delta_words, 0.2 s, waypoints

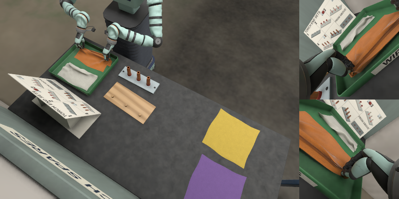R -473 993 875, -4 100 -6, -51 -7 -86, 0, tips 13 24 105, 17 35 103, 3 35 104. L -277 992 790, -4 100 -6, 50 7 86, 0, tips 9 -39 102, 18 -44 105, 3 -51 104. Base. Camera 1028, 2 91 42, 100 -2 0

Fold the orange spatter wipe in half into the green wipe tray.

R right 1 down 1 away 3 tipaway 2 tipright 1t502529489i498487492m501494496 L right 2 down 1 away 4 tipaway 2 tipright 1t506480490i498518491m500507497 B500500500
